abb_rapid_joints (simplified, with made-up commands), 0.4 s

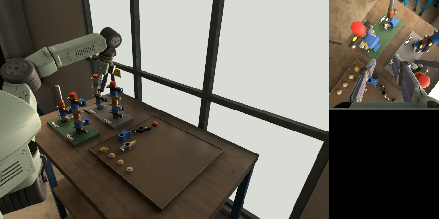R joints -48 122 86 73 75 116 -130, 750 142 1055, -10 33 -94, 96 29 0, 44. Torso joints 582. Base. Camera 0 -486 1443, 82 32 -47, 37 -93 2
MoveAbsJ [-48.3,122.3,86.5,73.0,75.1,115.6,-130.5], v10, fine, tool0;
g_MoveTo 43.9;
Set_torso [581.6];
Set_base [0.0,0.0,0.0];

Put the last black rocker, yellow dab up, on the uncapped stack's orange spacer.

MoveAbsJ [-31.5,120.2,97.2,67.3,69.0,115.3,-153.4], v400, fine, tool0;
Set_torso [582.5];
Set_base [0.2,0.1,0.0];
